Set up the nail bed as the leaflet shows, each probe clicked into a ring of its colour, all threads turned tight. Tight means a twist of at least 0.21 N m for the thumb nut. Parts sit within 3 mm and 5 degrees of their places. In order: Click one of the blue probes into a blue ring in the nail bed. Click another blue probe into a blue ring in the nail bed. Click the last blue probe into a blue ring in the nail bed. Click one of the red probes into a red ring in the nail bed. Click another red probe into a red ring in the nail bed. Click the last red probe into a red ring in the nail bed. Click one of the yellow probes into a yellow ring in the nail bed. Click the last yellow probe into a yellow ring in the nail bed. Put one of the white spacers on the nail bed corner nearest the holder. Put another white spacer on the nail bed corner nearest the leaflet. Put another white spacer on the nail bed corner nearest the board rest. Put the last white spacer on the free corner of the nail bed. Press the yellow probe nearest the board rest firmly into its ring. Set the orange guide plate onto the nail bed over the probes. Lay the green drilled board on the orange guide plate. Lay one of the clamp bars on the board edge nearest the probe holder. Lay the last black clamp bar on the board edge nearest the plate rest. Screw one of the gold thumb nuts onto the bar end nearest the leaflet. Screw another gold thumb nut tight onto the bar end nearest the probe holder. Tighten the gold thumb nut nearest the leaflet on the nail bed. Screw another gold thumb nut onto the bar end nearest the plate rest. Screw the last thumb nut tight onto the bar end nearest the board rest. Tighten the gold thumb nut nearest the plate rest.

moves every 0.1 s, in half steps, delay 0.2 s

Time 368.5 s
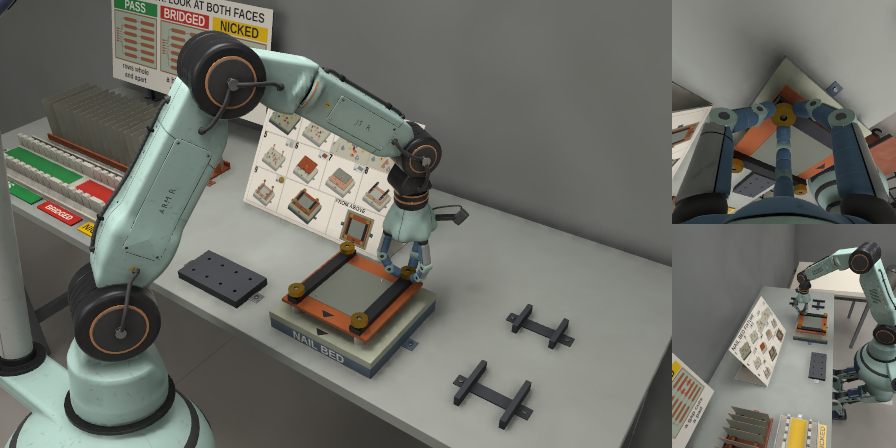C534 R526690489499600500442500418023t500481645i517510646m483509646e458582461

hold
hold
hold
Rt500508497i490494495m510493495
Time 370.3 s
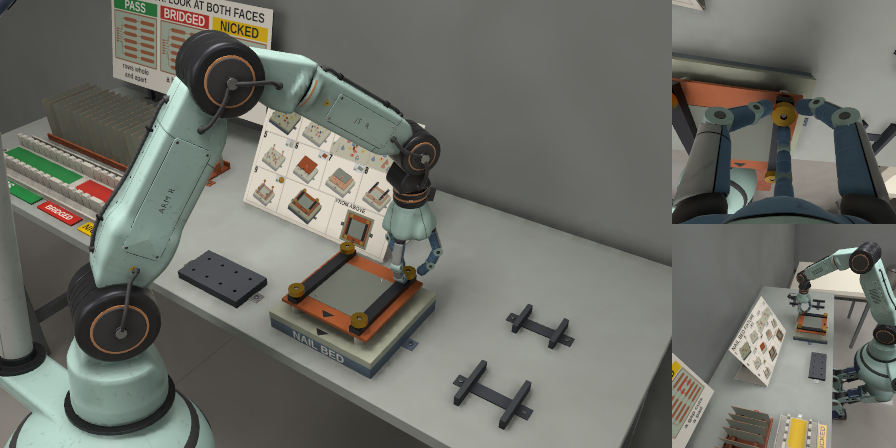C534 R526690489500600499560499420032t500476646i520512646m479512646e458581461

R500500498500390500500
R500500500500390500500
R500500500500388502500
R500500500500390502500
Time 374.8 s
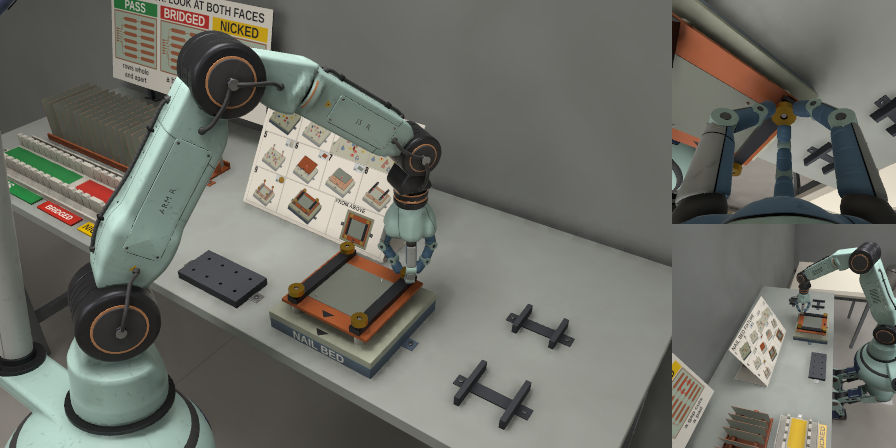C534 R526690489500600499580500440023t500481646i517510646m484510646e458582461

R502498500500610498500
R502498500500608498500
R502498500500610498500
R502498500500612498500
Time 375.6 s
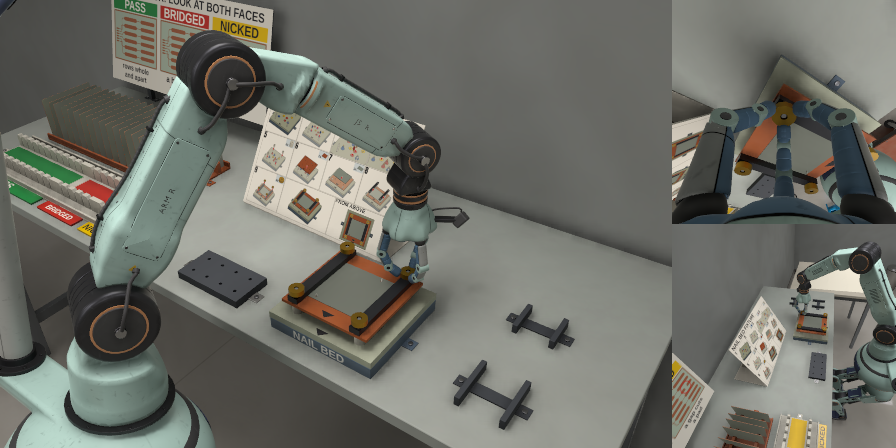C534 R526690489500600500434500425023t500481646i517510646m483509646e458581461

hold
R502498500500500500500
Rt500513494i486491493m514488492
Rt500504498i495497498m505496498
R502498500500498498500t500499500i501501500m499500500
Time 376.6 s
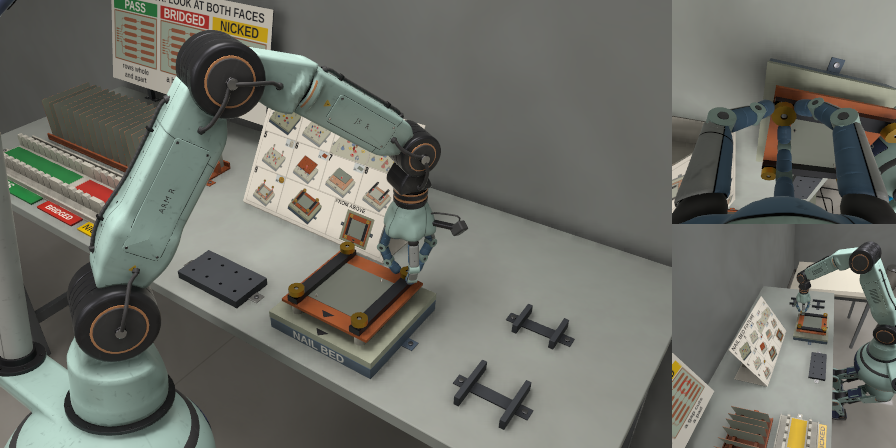C534 R526690489500600500419500441029t500478646i520512646m481512647e458582461

R500502500500398500500m499500500
R500502500500398500500m499500500
R498500500500396502500i501501500m499500500
R498500500500396502500
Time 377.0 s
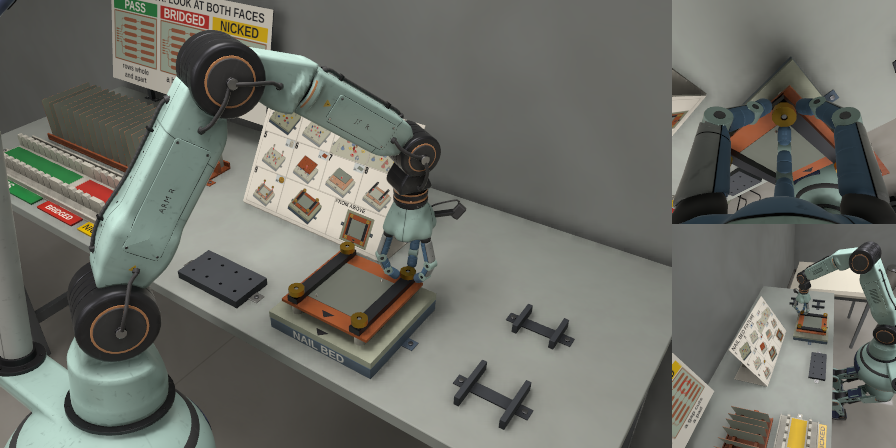C534 R526690489500600500475500403033t500475646i521512646m479513647e458581461

R500500500500398500500
R500500500500400500500
R500500500500396500500
R500502500500396502500
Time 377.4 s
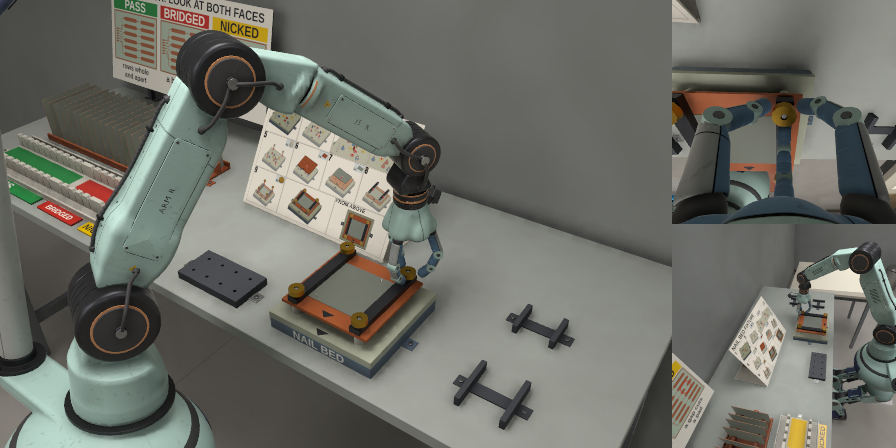C534 R526690489500600500550500413035t500475646i522513646m478513647e458581461

R500502498500398502500
R500500500500398500500
R500500500500404500500
R500500500500440500500
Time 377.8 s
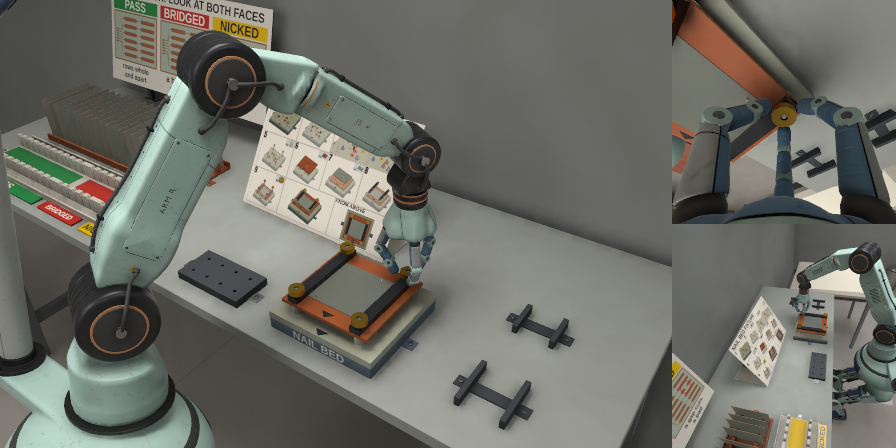C534 R526690489500600500596500473035t500475646i522513646m478513647e458582461

R502500500500478500500
hold
hold
Rt500505500i496498500m505497500
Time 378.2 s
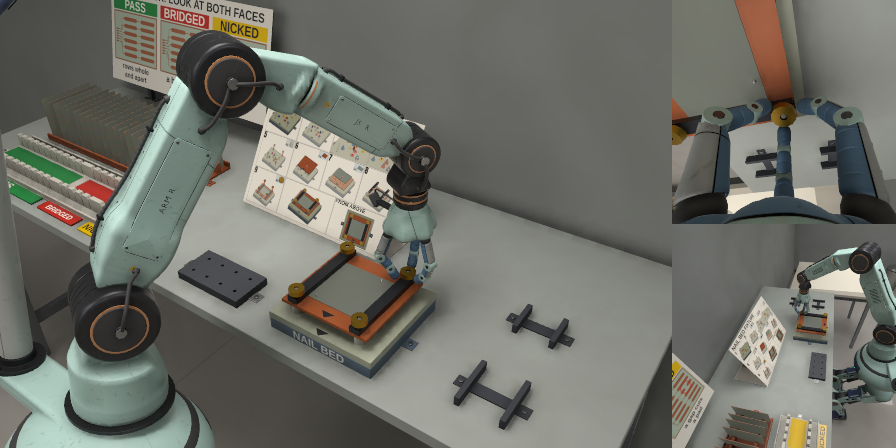C534 R526690489500600500598500518035t500475646i522513646m478513647e458581461

hold
Ri496498500
Rt500499500i496497500m505497500
R500500500i496497500m501499500
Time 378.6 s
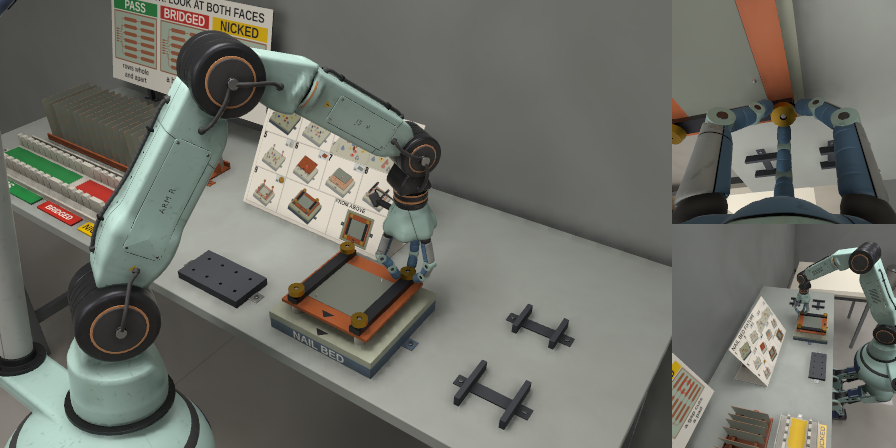C534 R526690489500600500598500518028t500478647i519511646m482511647e458582461

Ri498499500
Rt500513495i486492493m515491492
Rt500523489i475486483m527485482
Rt500521490i477487484m525486483
Rt500522489i474485482m528484481
R500500500500504500500
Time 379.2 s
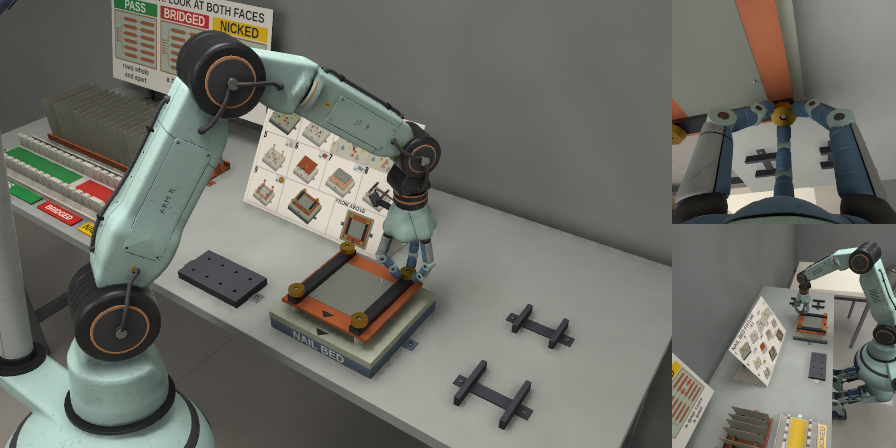C534 R526690489500600500598500518023t500480646i516509646m484509646e458582461

R500500500500522500500
R500500500500542500500
R500500500500550500500
R500500500500552500500i472489482m526482481
R500500500500552500500t500522489i469490481m526479480
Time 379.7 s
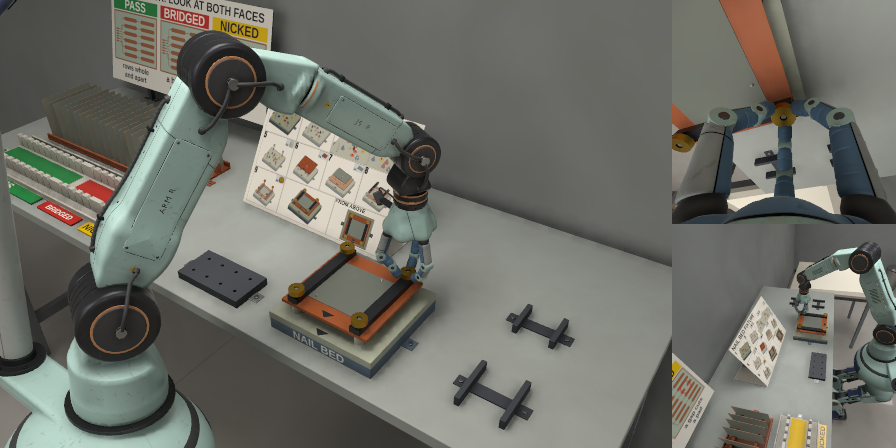C534 R526690489500600500600500502022t500480646i517507646m485511646e458582461

R500500500500548500500t500524486i465490477m528477476
R500500500500530500500t500527484i462488473m531475472
Rt500528483i461488471m532473470
hold
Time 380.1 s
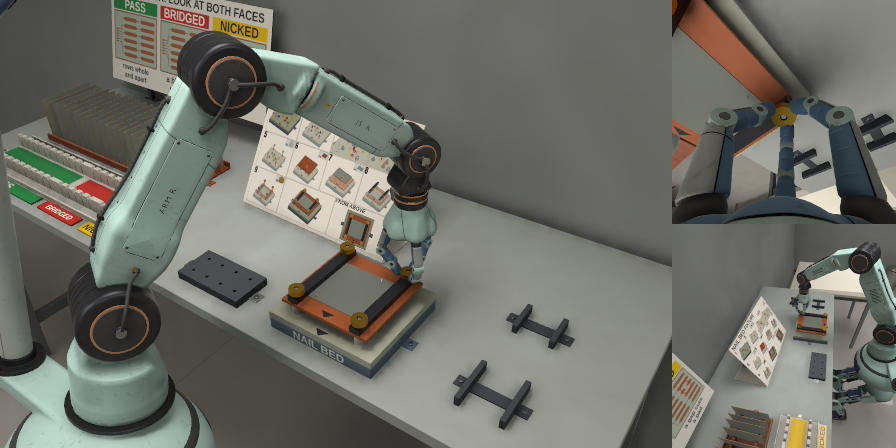C534 R526690489500600500594500465022t500481646i518505646m487512646e458582461

Ri460489471m531472470
R500500500500506500500
R500500500500532500500i460490471
R500500500500554500500
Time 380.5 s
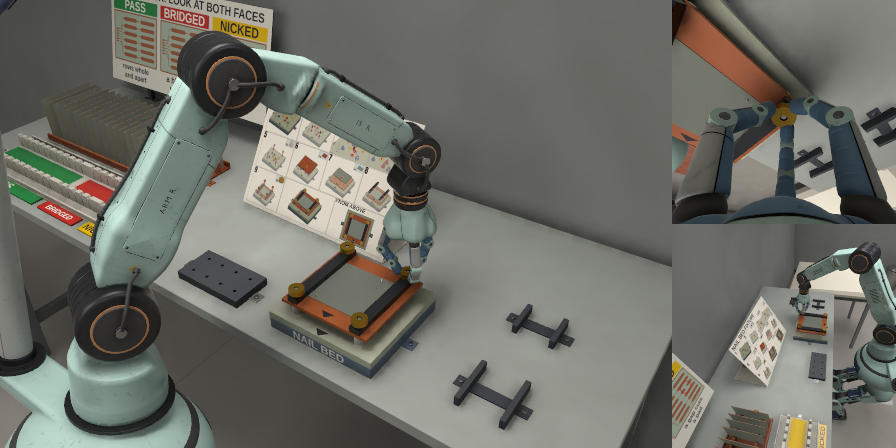C534 R526690489500600500592500461021t500481645i518505645m487513646e458582461

R500500500500542500500i460491471m531471470
hold
R500500500500504500500t501527483i459493471m530470470
hold
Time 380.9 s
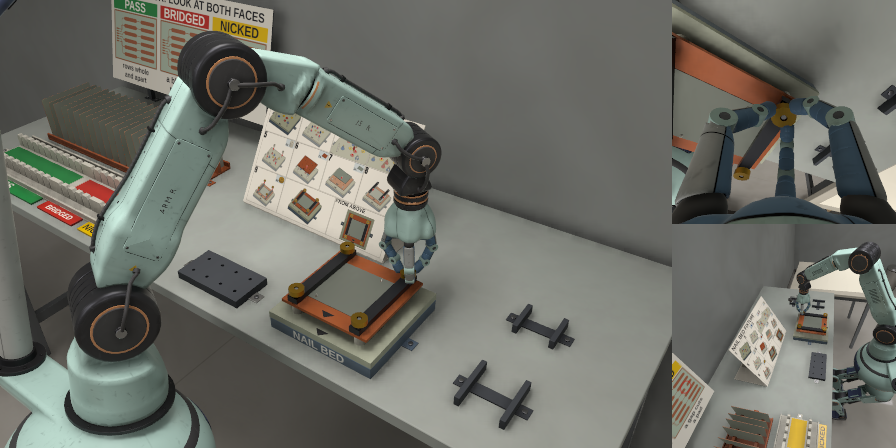C534 R526690489499600500579500438021t500482645i518505645m487513646e458582461

hold
R500498500500524500500
R500498500500544500500t501527484i459494472m530469470
R500500500500534500500
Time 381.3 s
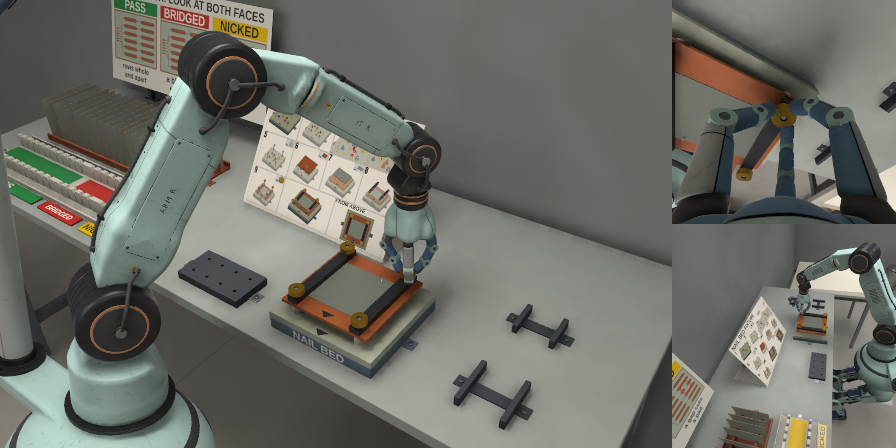C534 R526690489499600500578500437021t500482645i517506645m486513646e458582461

hold
Rt501527484i458495471m529468469
hold
R500500498502506500500t501527484i458496471m529467469
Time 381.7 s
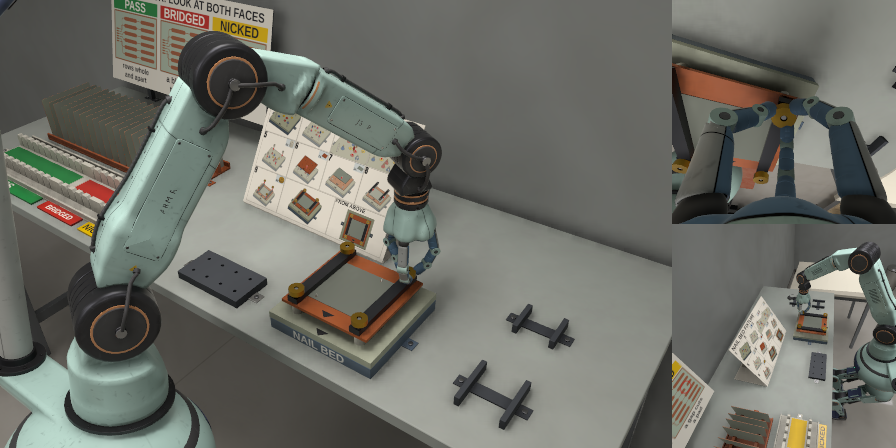C534 R526690489499600500563500423021t500482645i517506645m486513646e458582461

R500500498502526498500t501527484i458496471
R500500500500542498500t501527484i458497471m529467469
R500498500500532500500t501527484
Rt501526484i457498471
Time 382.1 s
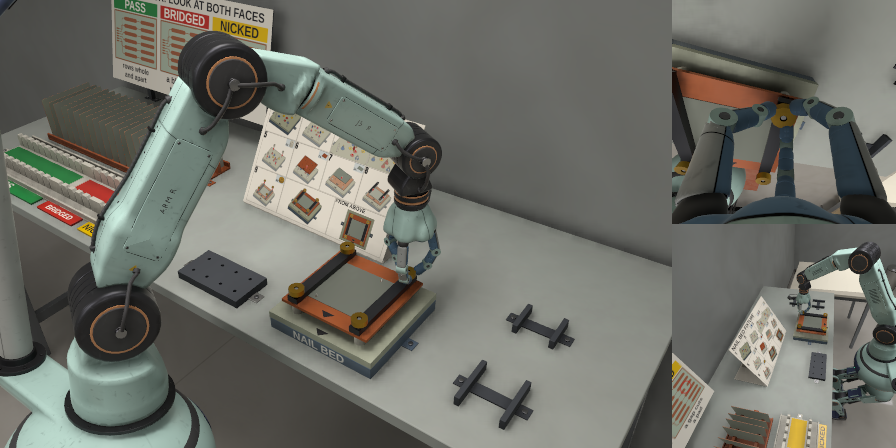C534 R526690489500600500558501418021t500482645i517506645m486512646e458582461

R498500498500506500500t501526484m529466468
Rt502526484i457499471
Rt502526484
R498500500500506500500t502526484m528465468
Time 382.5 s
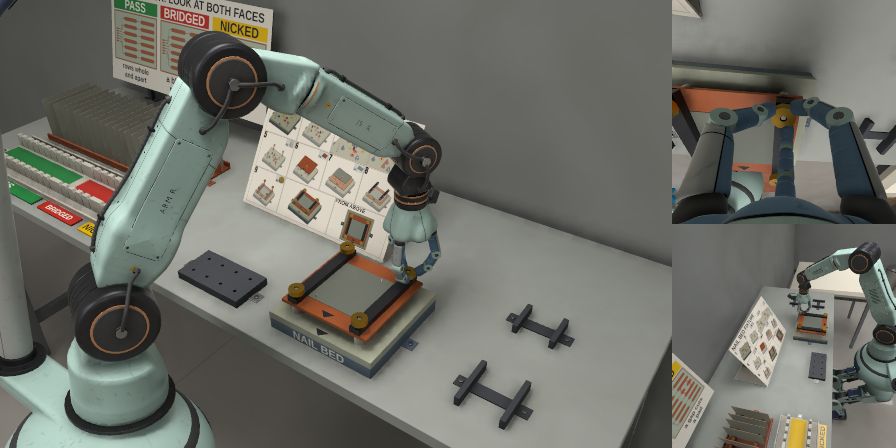C534 R526690489500600500546500411021t500482645i517506645m486513646e458582461

R500498502500526500500t501528483i467489475m529466467
R504500502500542500500t501530481i497476492m529473472
R507498495500532500500t500525485i507483504m528502485
Ri505485503
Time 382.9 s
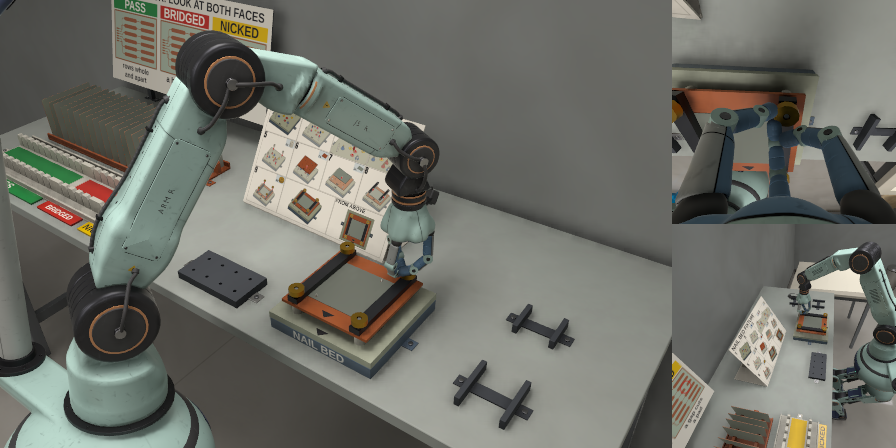C534 R525690490499600500539500408019t500485644i481510625m491487636e458582461

Rt500525485i498488496m529502483
Rt500529482i491486489m533499479
Rt500529483i489487489m532497479
R509492491t500520489i498493497m525501487
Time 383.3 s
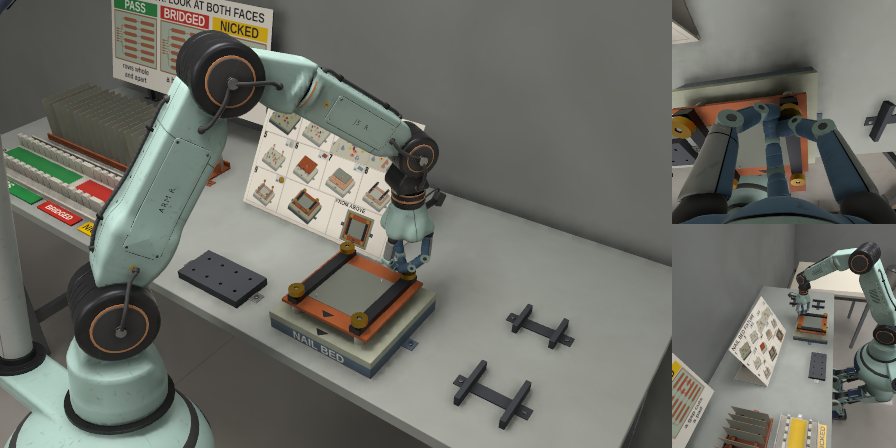C534 R525691490499600500526501403010t500487645i490502633m491488639e458582461

R509488489t500503496i517504507m505512500
R509486491t500488500i531512512m488522506
R509484493t500486499i531512511m485523506
R505488493t500487500i523510507m485523507
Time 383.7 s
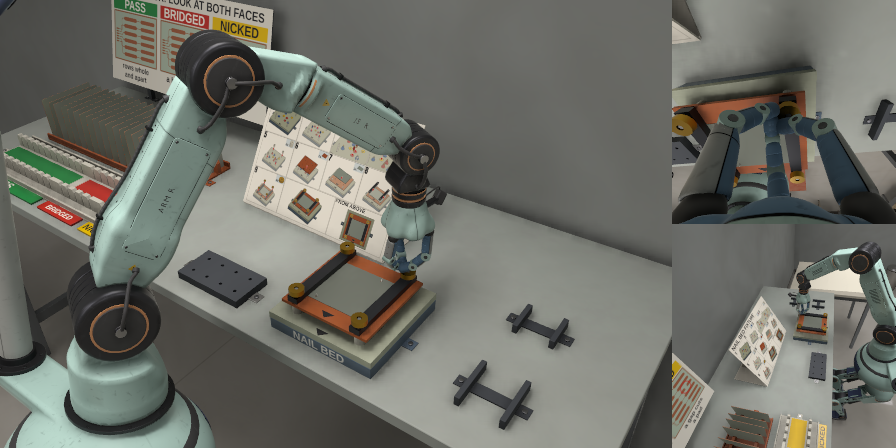C534 R525689490499600500526501403008t500484647i496503637m491489640e458581461

Rt500494500i517506503m491517503
Ri506502501m497507501
R500500502t500501500i501500500m501502500
hold
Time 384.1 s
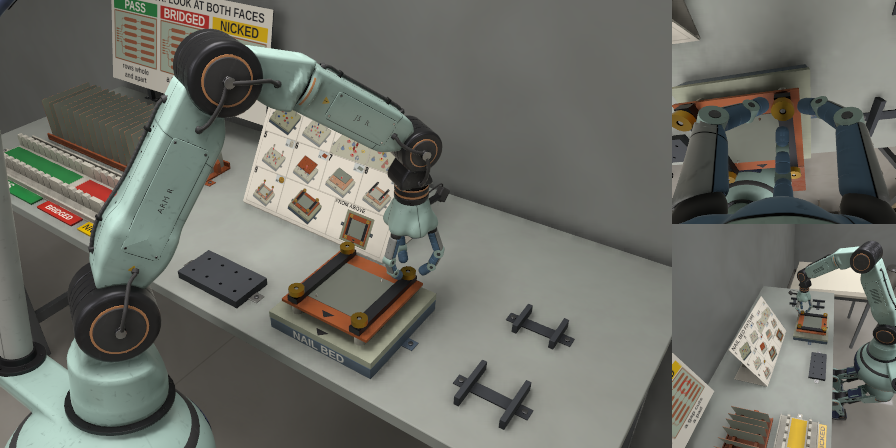C534 R526687489499600500526500403040t500472646i524514647m475513647e457581460

hold
hold
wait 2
R500506500500466500500
R500510502500434500500
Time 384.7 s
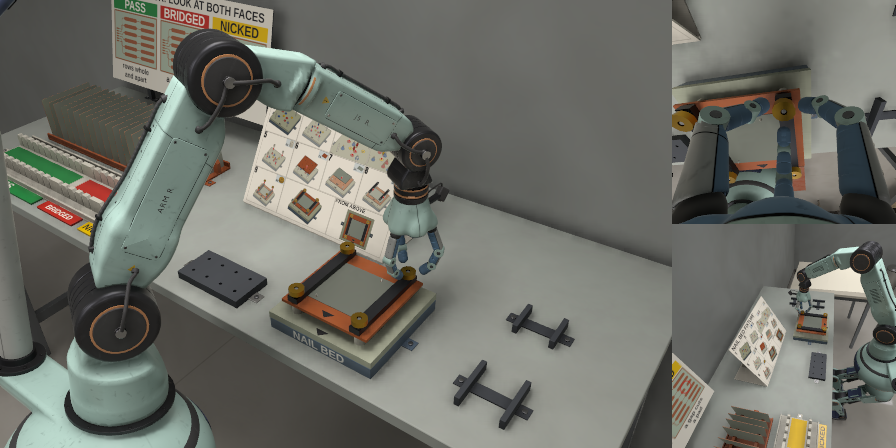C534 R526687489499600500526500403039t500473646i524513647m477513647e457581460

R500512502500422500500
R500512500500424500500
R500508500500452500500
hold
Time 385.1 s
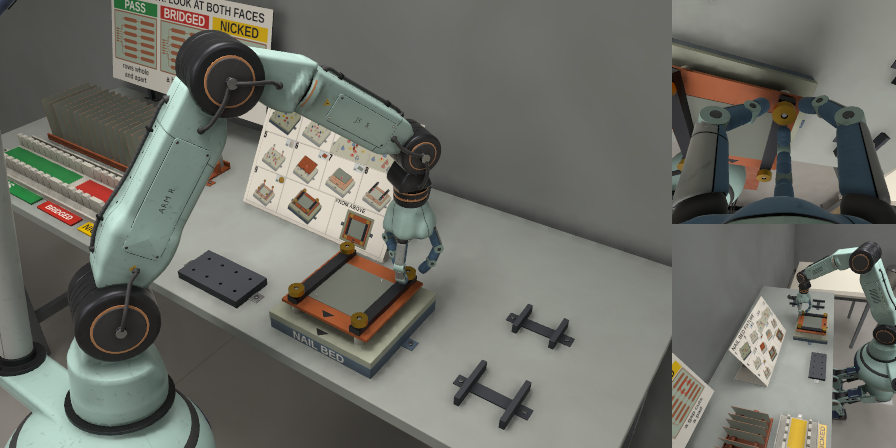C534 R526689489500600500566500425039t500473646i524513647m477513647e458581461

hold
hold
Rt500504500i496498500m505497500
hold
Rt500504500i496498500
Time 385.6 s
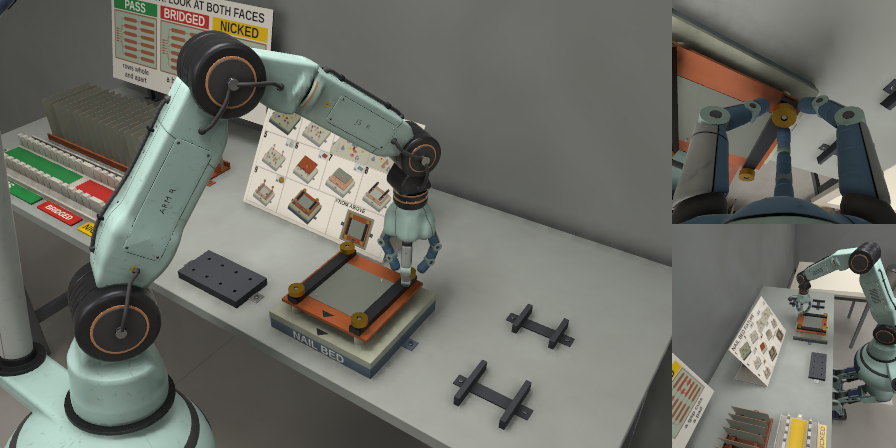C534 R526690489500600500576500435039t500473646i524513647m477513647e458582461

Rt500504500i496498500m505497500
Rt500504500i496498500m505497500
Rt500504500i496498500m501500499
Rt500499500i496497500m500500499
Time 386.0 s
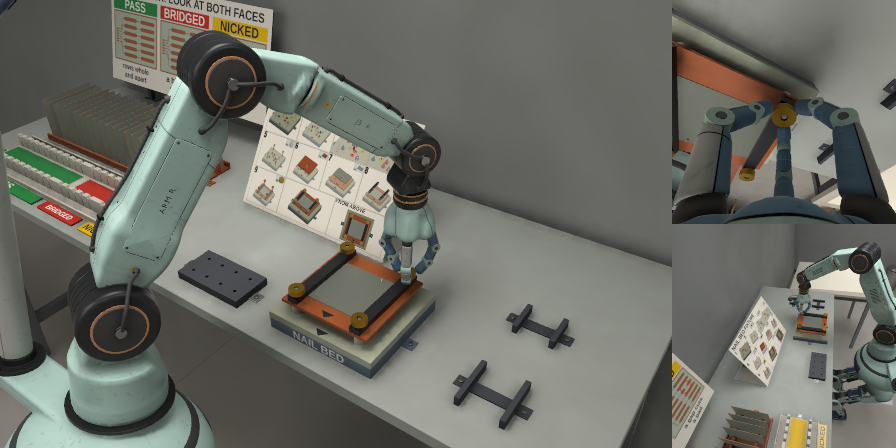C534 R526690489500600500576500435028t500478646i519511647m481511647e458582461

Rt500506497i492495496m511494495
Rt500517492i479488487m525486486
Rt500519491i477487485m527484484
Rt500520490i476487484m528484482
Rt500521489i474486482m529484481
hold
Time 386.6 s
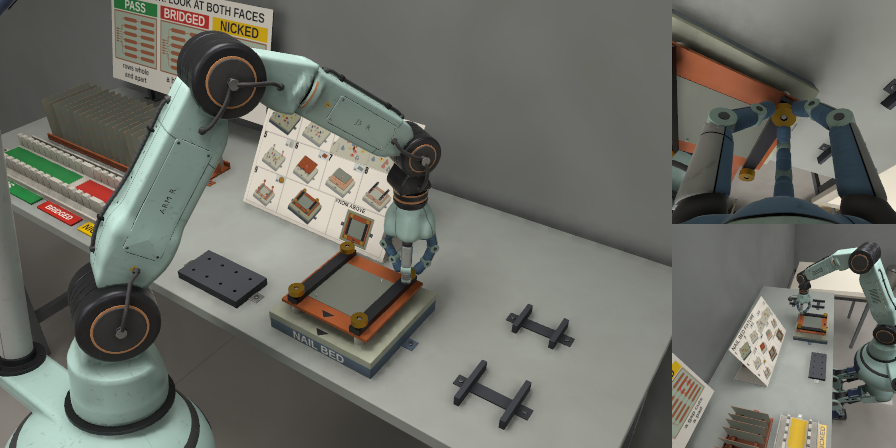C534 R526690489500600500576500435022t500481646i516509646m483509646e458582461

Rt500522488i473485481m531483479
R500498500500508500500t500524486i470484477m534481475
R500500500500522500500t500527484i467482474m536479472
R500500500500532500500t500528483i465482472m537478470
R500500500500536500500t500525485i467484475m535479472
R500500500500530500500t500520490i472489483m527481481
